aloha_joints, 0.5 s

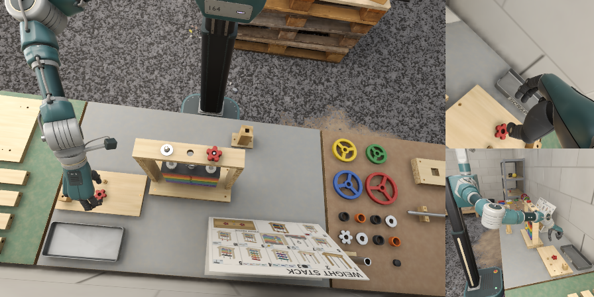R joints 62 61 -78 85 63 -40 22, 615 -315 159, 1 0 -100, 99 17 1, 46, tips 15 16 124, 24 77 125, 6 77 125, -10 41 66, -22 38 59. Torso joints 760. Base. Camera 719 0 933, -35 7 -93, -8 99 10
[1.079, 1.068, -1.369, 1.491, 1.107, -0.699, 0.390, 0.48, 0.015, 0.016, 0.124, 0.024, 0.077, 0.125, 0.006, 0.077, 0.125, -0.010, 0.041, 0.066, -0.022, 0.038, 0.059, 0.760, 0.000, 0.000, 0.000]

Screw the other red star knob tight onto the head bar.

[0.970, 1.006, -1.434, 1.237, 1.338, -0.459, 0.046, 0.47, 0.015, 0.016, 0.124, 0.024, 0.078, 0.125, 0.006, 0.077, 0.125, -0.010, 0.041, 0.066, -0.021, 0.039, 0.058, 0.760, 0.000, 0.000, 0.000]
